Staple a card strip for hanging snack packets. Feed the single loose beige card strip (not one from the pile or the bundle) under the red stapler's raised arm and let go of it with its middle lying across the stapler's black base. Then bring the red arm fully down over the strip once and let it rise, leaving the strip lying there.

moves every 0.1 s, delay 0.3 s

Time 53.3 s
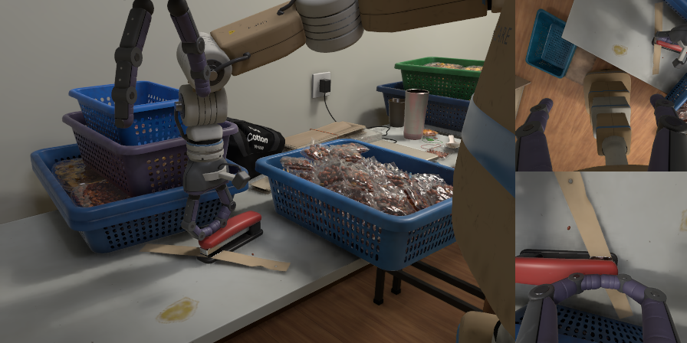C519 R479596439500600501436501423000t500494627i500504628e528503438 L478522374500600500537500593126t500575646i500426647e501444322

R504510500t500497503i500499501
R504512500t500503500i500492496
Rt500508497i500484490
Rt500511495i500480487
hold
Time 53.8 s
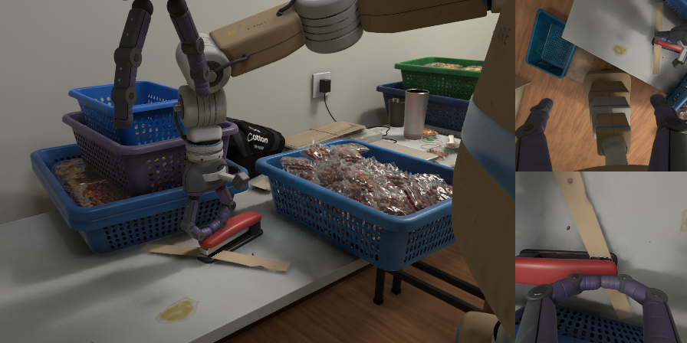C519 R479596439500600501436501423000t500493626i500505628e528503437 L478522374500600500537500593126t500575646i500426647e501444322

hold
R504507500t500511496i500480489
R504502500
R504495500t500512495i500480488
R504489500
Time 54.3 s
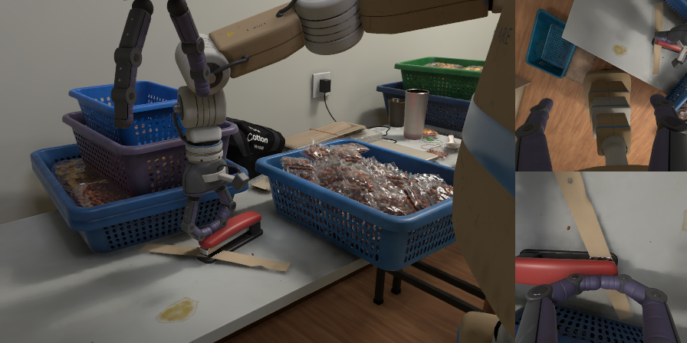C519 R479596439501600502436502423000t500493625i500504627e527504436 L478522374500600500537500593126t500575646i500426647e501444322

R504485500
R503484499t500512494i500480487
R503482499t500499507i500494504
R502477499t500466521i500534521
R504470498t500440518i500561517
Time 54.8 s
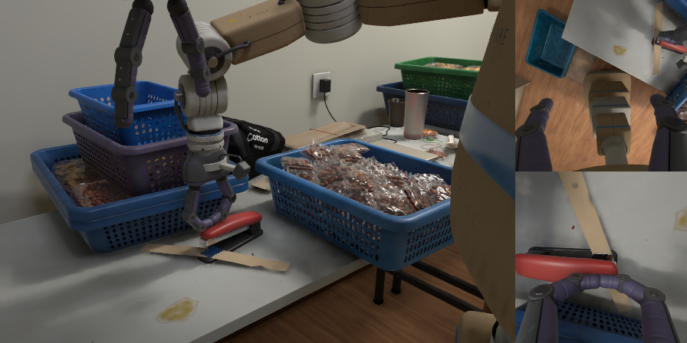C519 R479591440500600501436501423000t500493628i500503629e528500441 L478522375500600500537500593126t500575646i500426647e502444322

R507465497t500441507i500565507e504475510
R516464495500496500500i500542497e509468518
R524465492500491500500i500519496e514464522
R530465490499489500500t500496499e516465520
R532467490499490499500t500498499e517467517
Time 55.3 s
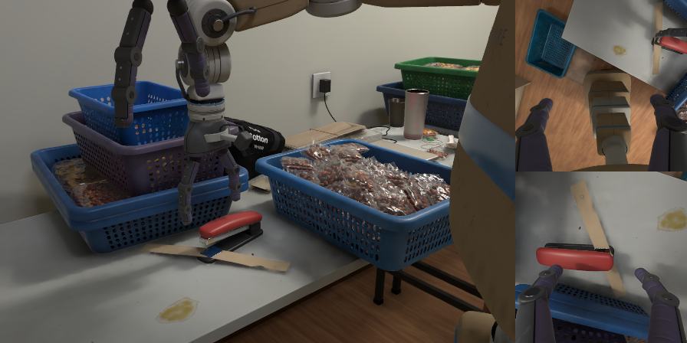C519 R480578439500600501437500423113t500433648i500562650e530491446 L478522375500600500537500593126t500575646i500426647e502444322

R531465490500490499500e516467512
R531468489500489499500e516471509
R529469489500490499500e516471506
R527472491500491499500e515474504
R519479493500493499500
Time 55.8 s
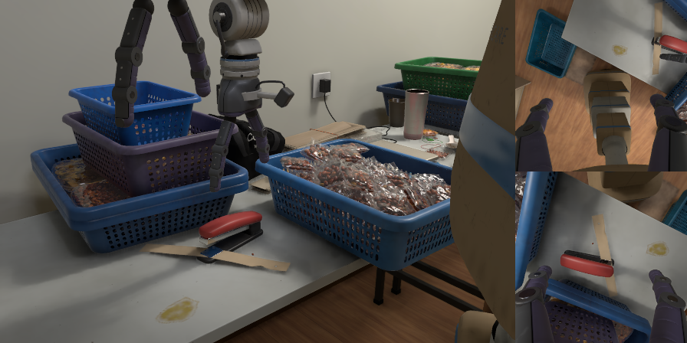C519 R495561435499600501451500413126t500425646i500574647e539473457 L478522375500600500537500593126t500575646i500426647e501444322

R512486495499496499500
R506493497
R503497498500499499500
hold
hold
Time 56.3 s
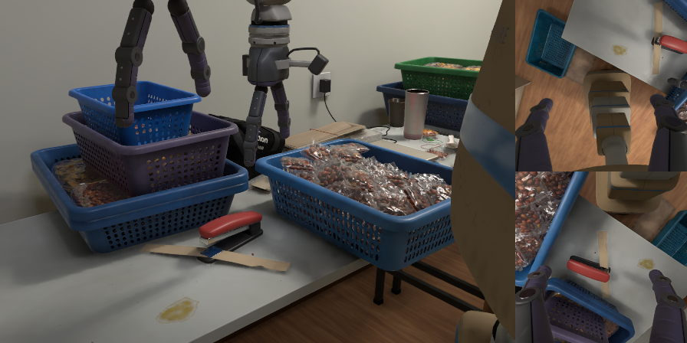C519 R505551432499600500462500407126t500425646i500574647e546462460 L478522375500600500537500593126t500575646i500426647e501444322

hold
hold
hold
hold
hold
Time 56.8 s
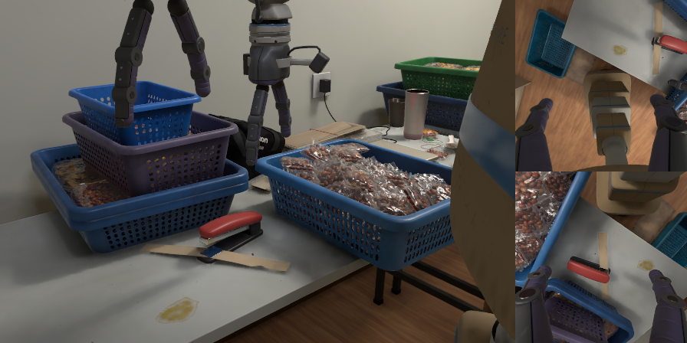C519 R505551431500600500463500407126t500425646i500574647e546462460 L478522375500600500537500593126t500575646i500426647e501444322

hold
hold
hold
hold
hold
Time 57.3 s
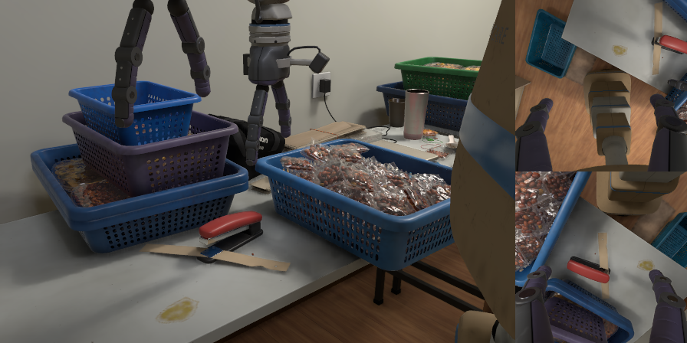C519 R505551431500600500463500407126t500425646i500574647e546462460 L478522375500600500537500593126t500575646i500426647e501444322

done
